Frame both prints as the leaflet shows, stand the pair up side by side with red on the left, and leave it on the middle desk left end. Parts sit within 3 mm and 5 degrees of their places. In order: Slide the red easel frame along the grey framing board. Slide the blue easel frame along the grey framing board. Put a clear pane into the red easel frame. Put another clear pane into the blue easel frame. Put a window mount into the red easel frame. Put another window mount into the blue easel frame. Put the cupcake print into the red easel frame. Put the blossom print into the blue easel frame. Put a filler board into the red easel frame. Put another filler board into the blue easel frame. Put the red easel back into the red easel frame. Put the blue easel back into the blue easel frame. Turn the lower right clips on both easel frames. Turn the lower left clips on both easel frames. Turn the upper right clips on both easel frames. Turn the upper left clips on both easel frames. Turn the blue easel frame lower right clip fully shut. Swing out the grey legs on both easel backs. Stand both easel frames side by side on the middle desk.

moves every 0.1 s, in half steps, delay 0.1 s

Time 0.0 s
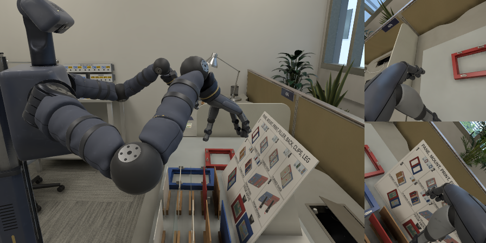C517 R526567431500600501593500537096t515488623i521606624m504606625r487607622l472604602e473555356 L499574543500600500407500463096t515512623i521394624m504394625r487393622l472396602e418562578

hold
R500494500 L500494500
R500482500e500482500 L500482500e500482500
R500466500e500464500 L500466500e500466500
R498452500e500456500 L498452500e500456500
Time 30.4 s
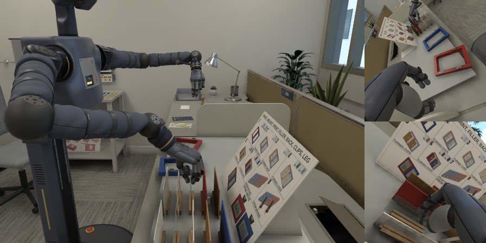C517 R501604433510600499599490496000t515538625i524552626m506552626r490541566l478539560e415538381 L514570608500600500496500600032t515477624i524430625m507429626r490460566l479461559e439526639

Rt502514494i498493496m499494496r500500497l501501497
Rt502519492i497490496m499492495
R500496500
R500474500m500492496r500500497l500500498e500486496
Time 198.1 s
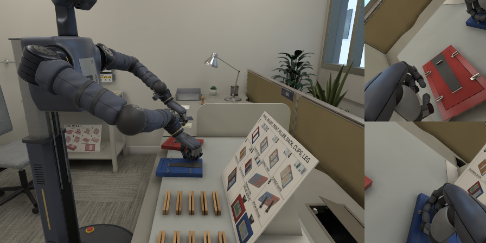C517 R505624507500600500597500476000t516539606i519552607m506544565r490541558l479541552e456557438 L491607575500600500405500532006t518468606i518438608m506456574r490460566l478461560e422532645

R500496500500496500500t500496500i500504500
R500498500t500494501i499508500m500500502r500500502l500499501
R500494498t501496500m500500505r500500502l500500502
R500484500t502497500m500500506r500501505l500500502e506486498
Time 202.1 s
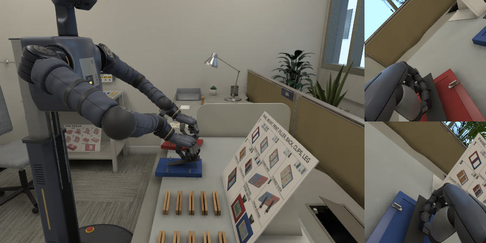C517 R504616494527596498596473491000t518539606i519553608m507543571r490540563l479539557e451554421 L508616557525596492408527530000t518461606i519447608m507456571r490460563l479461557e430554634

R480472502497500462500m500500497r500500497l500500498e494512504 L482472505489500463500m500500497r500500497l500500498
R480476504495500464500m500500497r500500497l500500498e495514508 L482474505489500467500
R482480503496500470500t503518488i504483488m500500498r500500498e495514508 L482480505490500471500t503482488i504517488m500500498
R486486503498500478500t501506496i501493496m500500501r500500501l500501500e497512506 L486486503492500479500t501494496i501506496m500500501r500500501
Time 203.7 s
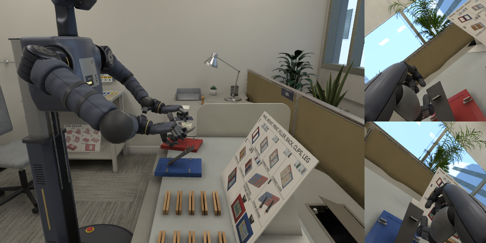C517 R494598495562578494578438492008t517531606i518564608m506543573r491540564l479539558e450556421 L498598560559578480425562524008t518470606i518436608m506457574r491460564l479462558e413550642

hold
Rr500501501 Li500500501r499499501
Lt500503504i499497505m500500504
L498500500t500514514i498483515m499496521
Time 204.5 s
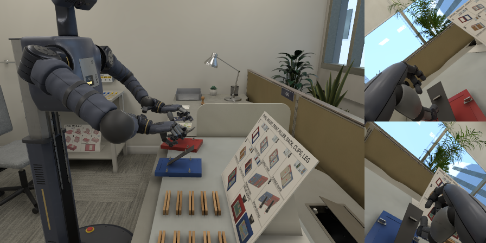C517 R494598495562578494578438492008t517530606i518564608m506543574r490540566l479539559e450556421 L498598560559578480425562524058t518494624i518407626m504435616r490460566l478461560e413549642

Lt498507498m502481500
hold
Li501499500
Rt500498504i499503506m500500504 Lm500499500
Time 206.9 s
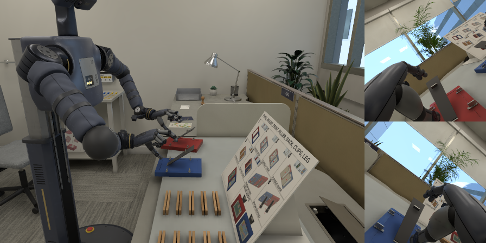C517 R479604495578563506563422505083t515498625i524596626m506595626r490540566l478539560e438567415 L485604567568563464444577530079t515500624i524406627m506405625r490460566l479461560e407543645

R470518498501488486500t500504500i500496500m500495500e469518487 L473518514493510489500t500495500i500502499m500505500r500501500l501500500
R470520498503488486500t500503500i500495500m500495500e473516490 L473520512493510489500i500507499m500503500r500500501l500500501
R470522498503488486500t500507500i500496500m500495500e471518492 L473522512493512489500t499507499i501504498m500501500
R472524498503490486500t500503500i500496500m500496500 L477522512493512489500t500497500i500497500m500503500
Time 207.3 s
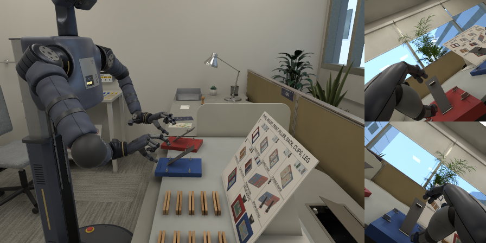C517 R472607495583555513554416509073t515502625i523591626m506589625r490540566l478539560e431571412 L479607569571555456453583529062t516489625i523410626m506413625r490460565l479461559e405544645

R474526498503490488500t500506500i500495500m500495500 L479526514493510489500t500482498i500501501m500508499r500500498l500500498
R478528498503488488500t500503500m500496500e478514498 L479528512491510489500t500497500i500505500m500504500r499500500l501500500
R480530498503488488500t500507500i500495500m500495500e469518494 L479528512491510489500t500499500i500509499m500505500r500500501
R480532498503488488500t500503500i500495500m500496500 L483530509491510491500i500508499r500500501
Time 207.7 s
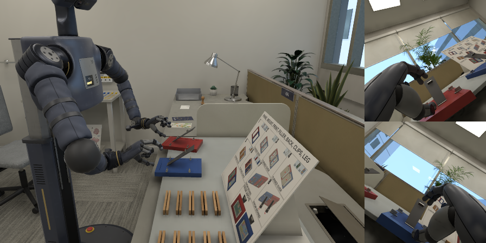C517 R467612495586546521545411511061t515508625i523586625m506583625r490540566l478539560e426574412 L474612572571546447463589528049t515480624i524412626m506419625r490460565l478461558e404549643

R482530497503490488500t500507500i500495500m501495500 L485532507491510491500t500492500i500499500m500504500e529528484
R486532497505490488500t500503500i500495500m501495500 L489534507491510491500t501477496i499505500m500510498r500500497l500500498e555522481
R488534499505490490500t500507500i500495500m500495500e485518511 L493534507493508491500t500496500i500505500m500504500r500499500l500500501e561520481
R492534499502494494500t500503500i500495500m500496500e483518511 L492532505498506494500i500505500m500503501r500500501l500500501e545520480
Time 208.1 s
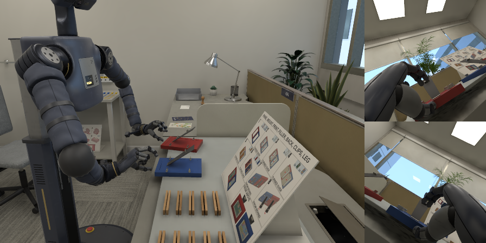C517 R463619495588537529535407512050t515514625i523580625m507578626r490540566l478539560e423578413 L470619573570537439472593524041t515477624i523417625m506424625r490460566l479461559e409556639

R492530499t500504500i500495500 L492528503i501505500l500500501e527518484
R496516500t500504499i500498499m500497499 L494518502t500503500i501500500m500499500e511510491
R498506500500500500500t501515497i500493499m500493498r500500498l500500498 Lt500494499i500502500m500502499r500500499l500500499
Rt500502500i500499500m499500500r500500501l501500500 Lt500501500i500503500m501500500r500500499
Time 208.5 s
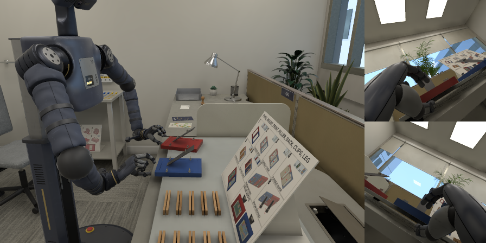C517 R462625495588534532532406512040t515518625i523574625m506573625r490540566l478539560e420581415 L469624574569534436475594524038t515479624i524424625m506427625r490460566l479461560e416559636

R500500500t500507499i500496500m500497500r500500499l500500499 Lm500500501
R502500500t499494501i500502501m500504501r500500501l500500501 L502500498i500502500
R512500505 L509502491r500500501l500500501
R525500508 L519502482498500500500
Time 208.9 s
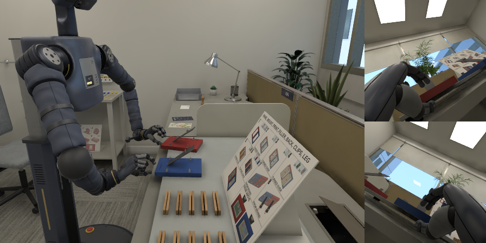C517 R462625495588534532532406512030t516526624i523571625m506570625r490540565l478539559e420581415 L469624574569535436475594524037t515479624i524427625m506427626r490460566l478461559e416559636

R531500510 L522502478
R531502510 L524502478
R527502510 L520502478
R523500508 L517500483
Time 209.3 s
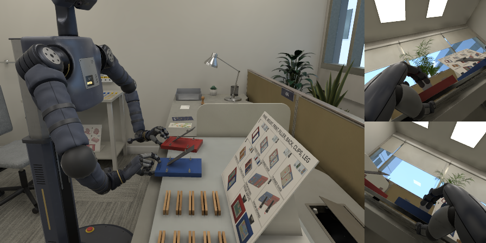C517 R468625496588534532532406512037t515521624i523573626m506573625r490540566l478539560e422580417 L473625570569534436475594523037t515479624i524427625m506427626r490460566l478461560e417562634

R514500505 L511500489
hold
hold
Rt500504500i500495500m500496500 Lt500496500i500504500m500505499
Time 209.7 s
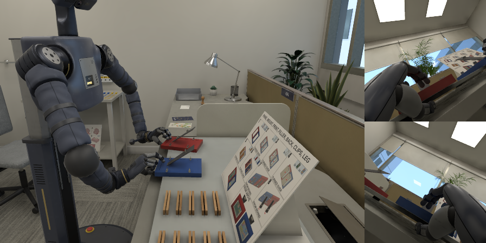C517 R471625498588534532532406512037t515521624i523573626m506573625r490540566l478539560e423581418 L476625567569534436475594523037t515479624i524427625m506427626r490460566l478461560e419563633

Rt500505500i500494500m500495500 Li500505500m500506499
Ri500494499 Lt500496500i500505500
Rt500504500i500494499m500495500 Lt500496500i500505500m500505500
Rt500503500i500494500m500495500 Li500505500m500504500
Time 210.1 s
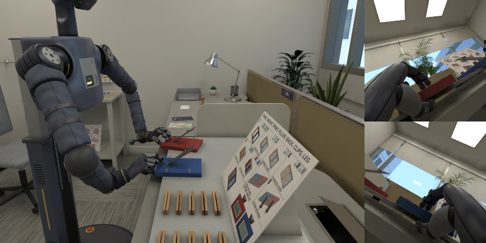C517 R471625498588534532532406512027t515525624i523567625m506569625r490540566l478539560e423581418 L476625567569534436475594523028t515476624i524432625m506432625r490460566l478461560e418563633

Rt500503500i500496500m500495500 Lt500497500i500505500m500504500
Rt500504500i500499500m500495500 Lt500496500i500505500m500505500
Rt500504500i500501500m500495500 Li500505500
Rt500504500m500495500 Lt500496500i499500500m500504500
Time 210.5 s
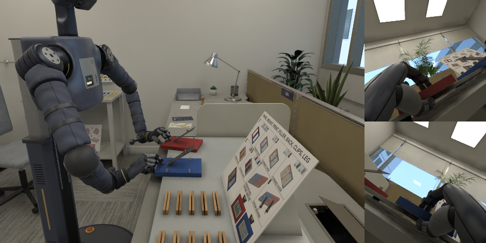C517 R471625498588534532532406512019t515529624i524564625m506563625r490540566l478539560e423580418 L476625567569534436475594523019t515472624i524437626m506437625r490460566l478461560e418563633

R500500500t500505499i500496499m500498499 Lt499500500i499502500m500501500
Rt501516495i499491497m500492496r500500498l501500498 L500502500500500502500t501489497i499507498m500505498r500500498l501500498
Rt503527489i498486495m499487493r500500497 Lt502478492i498513496m499511495r500500497
R502496500502500502500t503529488i498486495m499486493l501501497 L502496500500500502500t503470488i498517494m499515493l501500497
R504472500505500512500t503529488i498485495m499485493r500500497 L506472498501498512500t503472489r500500497l501500497
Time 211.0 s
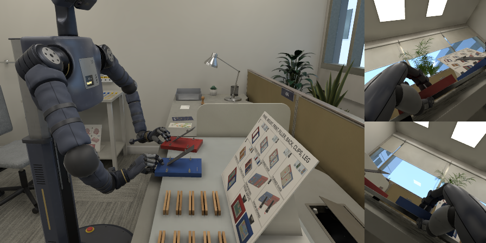C517 R471625498588534532532406512016t515531624i524562625m507561625r490540564l479539558e423581418 L476625567569534436474594523016t515469624i524438626m506438625r490460565l479461559e418562633

R512448497508502521500r500500497l501500498 L514444497502498524500t503471488i498516494r500500497
R520430496510502529500l500500498e516456453 L521424492503498532500r500500497l501500497e508408546
R524422494511502533500r500500497l500500498e520450452 L527418488503498536500r500500497e513400541
R529422492511502535500e516448453 L535420483505498538500r500500497l500500498e507406534
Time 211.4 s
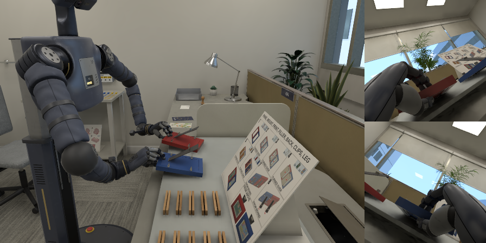C517 R473616497583544533545411507014t515532624i524561625m507561625r490540561l479540555e425575411 L478616566564545437461589523014t515469624i524439625m506440625r490460562l479461555e419551640

R533426491511504535500r500501497l500501498e515448459 L540424479505496538500i497516494l500500498e496418524
R535430487509504533500e515448465 L544428470505496538500m499514493r500499497l500499498
R533438485509502533500e515446467 L545436466505496538500
R531448483507502532500t504526489m498484492r500501498l500501498 L545448464507498534500
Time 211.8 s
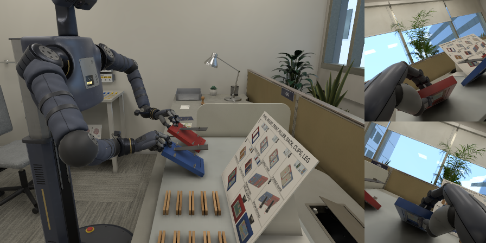C517 R479601496570562535566425499013t515533623i524562625m507561625r490541558l478541553e429564402 L486601562550563441437573525013t515468623i525439626m506440625r491460558l479461553e419533645

R529456484506504528500 L543456464506498528500
R525464484504504524500 L537464465506498526500t503473489r499499499l500499499
R521472484504502522500r499501499 L531470467506498524500
R519476484504500520500 L530474469506498520500
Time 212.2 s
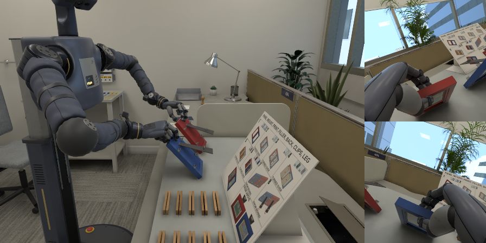C517 R485592492556574537581441495013t515534623i524562625m505561625r490541556l478542551e431554397 L495592555535576445422556527013t515467623i525439626m505440625r490459557l479460552e421530646

R517476487503502518500 L530478469503498518500i496517493r500498499l500499499
R517476485501502518500e511460489 L532478469504498520500
R519478482502502520500e511454487 L533478465506498522500
R519478482504502522500 L533476463508498521500
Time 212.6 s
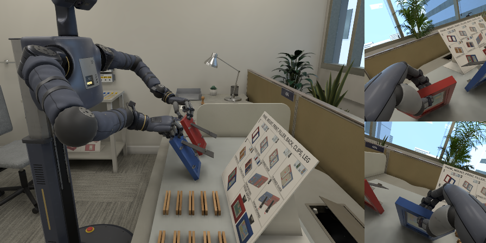C517 R488588489545581538588454493013t516534623i524562625m505561625r490542556l478542551e433546394 L501587548524582448414543528013t515467623i523439626m505440625r490457556l478458551e428529643

R520476478504500524500t502525490i497484494r500501500 L537474459508496523500
R524472472502500530500 L544474450508490527500e585458455
R525472468503502534500 L545474442507484532500e593452440
R523474464503502536500 L545476442507480532500
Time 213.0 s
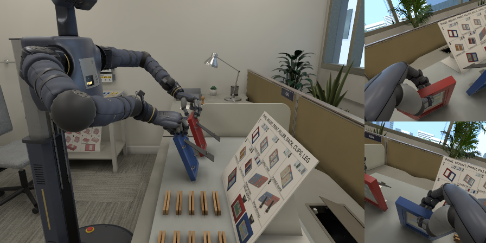C517 R492584485529587540596472492013t516533623i524562625m505561625r490543556l478542551e434535391 L509583539510588453407525526013t516467623i523439626m505440625r490457556l478458550e444523636

R519476466503502534500 L540480447506478528500t502474489
R514478471504502528500 L530482453506480524500
R508484479504502520500 L521486466503486516500
R503492490501500510500 L511490485503494508500
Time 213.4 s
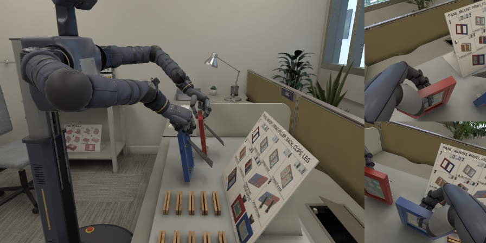C517 R496579478508590542599495490013t516533623i524562625m505561625r490543556l478542551e433524388 L517580528497590457401503513013t515467623i523439626m505440625r490457556l478458550e460515623

R500496498 L502496498500498502500
hold
hold
hold
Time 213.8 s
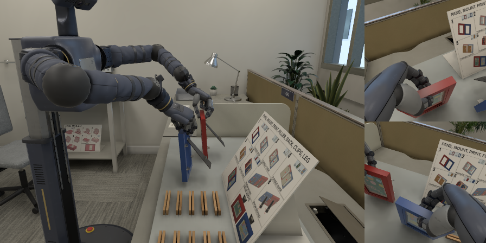C517 R497578477504591542600500490013t516533623i524562625m505561625r490543556l478542551e433522388 L518579526495591458401499510013t515467623i523439626m505440625r490457556l478458550e462514620

hold
R498498498t501525490
L498496500t501474490
hold
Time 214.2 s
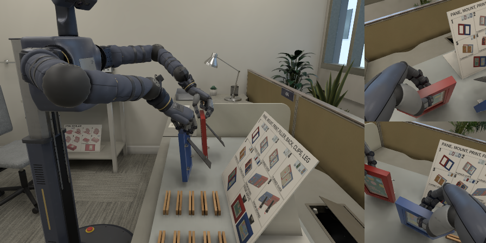C517 R497578477504591542600500490013t516533623i524562625m505561625r490543556l478542551e433522388 L518579526495590458401499510013t515467623i523439626m505440625r490457556l478458550e462514620

hold
R498498498
hold
B500500506
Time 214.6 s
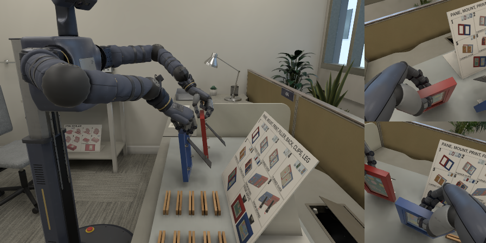C517 R497578477504591542600500490013t515533623i524562625m505561625r490543556l478542551e433522388 L518578526495590458401499510013t514468623i523439625m505440625r490457556l478458550e462514620

B500500519
B500500537
R500496506 L498498506 B500500552
B500500563
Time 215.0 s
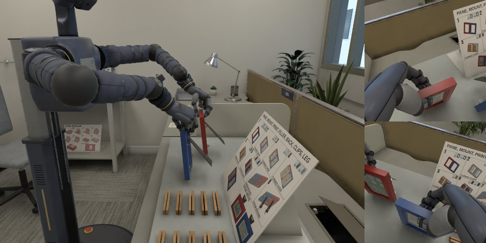C517 R498578482502590543600500495013t515533623i524562625m505561625r490543556l478542551e439522391 L517578533497591458400499505013t513468623i523440625m505440625r490457556l478458550e457514624

B500500569
R498498502 B500500572
L498496500 B500500570
R498498498 B500500564
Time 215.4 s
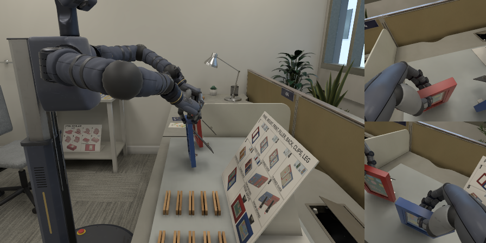C517 R502578508494591542599500515013t515533623i524562625m505561625r490543556l478542551e462522406 L510578561506590458401499485013t513468623i523440625m505440625r490457556l478458550e433514639

B500500553
L500498498 B500500540
L500498496 B500500525
R500498494 L500498494 B501500509
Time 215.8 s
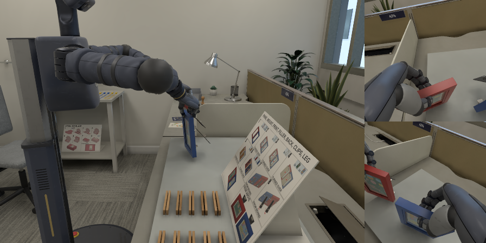C517 R501578529487591540595500531013t515533623i524562625m505561625r490543556l478542551e478522422 L501578583513590459405499469013t513468623i523440625m505440625r490457556l478458550e412514646

L502498494 B509500496
L502498496 B521500486
Lt504474490m501515493 B534499479
B545499473
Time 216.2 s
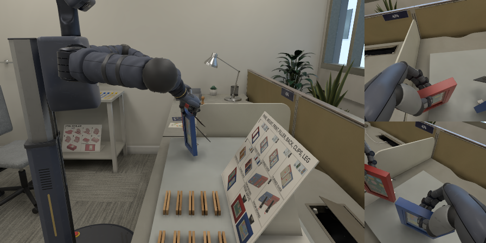C517 R503578530487591540595499531013t515533623i524562625m505561625r490543556l478542551e482522423 L503578583513590459405500469013t513468623i523440625m505440625r490457556l478458550e416514647

R508502499 L508502499 B554498469
B560498466
R500498496 B564498463
B565498464
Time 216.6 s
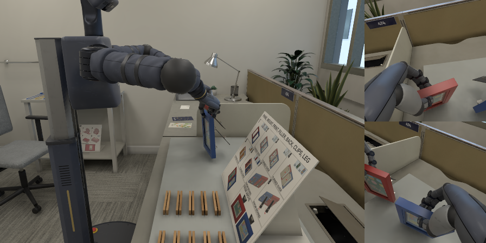C517 R527578524491591541597500522013t515533623i524562625m505561625r490543556l478542551e494522419 L531578577509590458402499478013t514468624i523440625m507440625r490457556l478458550e449514649

Rt501525490i497483493 B562498464
B556498467
B548499472
B538499479
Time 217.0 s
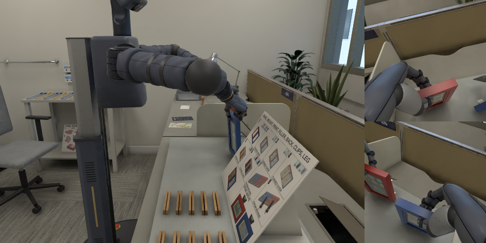C517 R553579514495591542599500512013t514533623i523561625m505561625r490543556l478542551e509522413 L563579567504590458401499488013t514468624i523440625m507440625r490457556l478458550e488514647

L492494501 B526499485
R494494502 L492494503 B513500492
hold
hold
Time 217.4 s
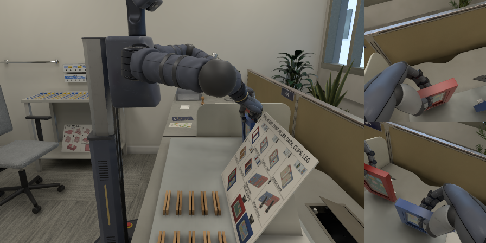C517 R565579509497591542600500507013t514533623i523561625m505561625r490543556l478542551e516522410 L577579561502591458400499493013t514468624i523440625m507440625r490457556l478458550e506514644

Lt504473489i498515494m498515491
hold
hold
R525498510501502508500 L527502508499502510500
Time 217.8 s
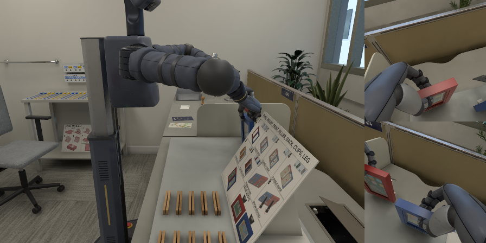C517 R563578510497591542600500507013t514533623i523561625m505561625r490543556l478542551e516522411 L576578561503590457400500493013t515468624i523440625m506440625r490457556l478458550e505514645

R548496522499502514500 L554502518498504520500
R573496532500502520500 L582502525496506526500e539504463
R585498537498504524500 L595506528496508530500
R585496537500504524500t503525490i498485494m500484491 L590508527495508533500
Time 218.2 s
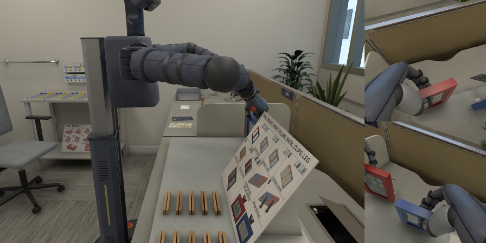C517 R572578513489590542599509506013t514533623i523561625m505561625r490543556l478542551e522520417 L586579564490589456401487495013t515468624i523440625m506440625r490457556l478458550e511513640

R577496534500504522500 L582508523496506530500
R566494527500504520500 L568512521498504524500
R556494523499504518500 L553516516497504518500
R550498520501504514500e527500558 L543522515499504516500
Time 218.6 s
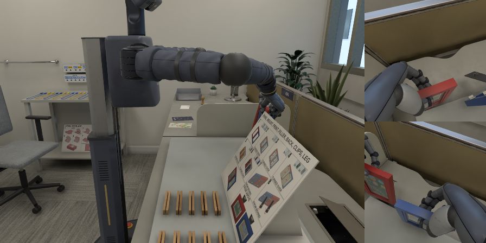C517 R589578521474587542596527504013t513533624i524561625m506561625r490543556l478542551e532519432 L603581569468583455406465501013t515468624i523440625m506440624r490457556l478458550e523520625

R550500522499504514500 L539526513499502516500
R558504525499504516500t504526490 L529530512499500510500
R567510529499504518500 L517534509500500504500
R560516527501504514500 L507526507
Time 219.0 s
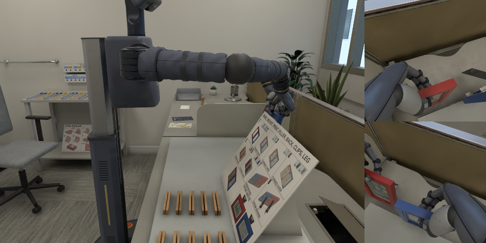C517 R600578526465583543592538501013t513532624i524560625m506561625r490543556l478542551e537521447 L611587571458578454411455504013t514468624i523440625m506440624r490457556l478458550e530527607

R544518522500502506500 L502510504
R523514510
R508504499t505527489 L498496496
L498496496
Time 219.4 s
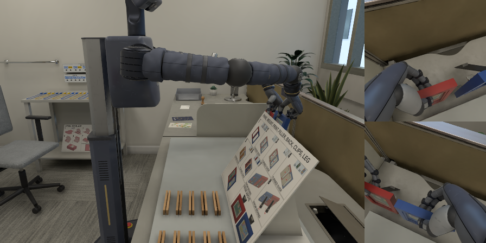C517 R609582531459581543589545501013t513532624i524560624m506560625r490543556l478542551e540525464 L612591572458578454411455504013t514468624i523440625m506440624r490457556l478458550e531529603

L498496498500500502500
hold
hold
L498498504
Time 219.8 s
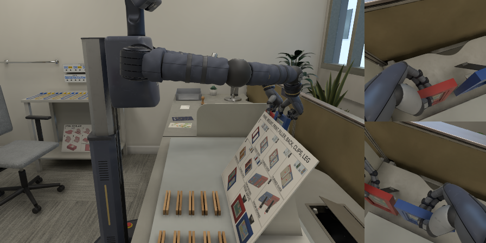C517 R610582531460581543590544500013t514532624i524560624m506560624r490543556l478542551e540525464 L612591572458578454411454504013t514468624i523440625m506440624r490457556l478458550e532529602

hold
R498496500
R498494500
hold
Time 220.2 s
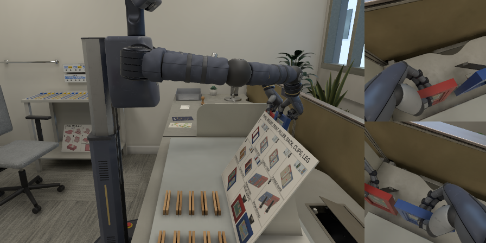C517 R610582531460581543590544500013t514532624i524560624m506560624r490543556l478542551e540525464 L612591572458578454411454504013t514468624i523440625m506440624r490457556l478458550e532530602

hold
Rt506527489i497486495
hold
L498498498
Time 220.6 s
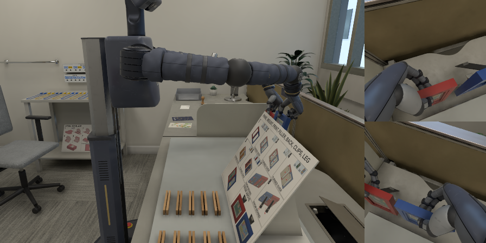C517 R609582531460581543590544500013t514532624i523560624m506560624r490543556l478542551e540525464 L612591572458578454411454504013t514468624i523440625m506440624r490457556l478458550e532530602

L493502493496500502500t505472489i499514495m499514493
R498498498 L489508487493500507500
L489510489
L493508493496500504500
